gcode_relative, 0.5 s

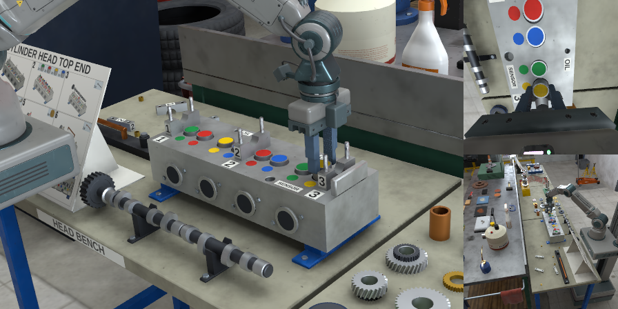R 404 -531 148, 0 0 -100, 100 0 0, 33. Base. Camera -470 -1262 712, 61 67 -43, 71 -70 -9

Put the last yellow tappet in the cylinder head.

G91 G1 X0.0 Y0.0 Z-15.9 A0.0 B0.0 C0.0 S26.8
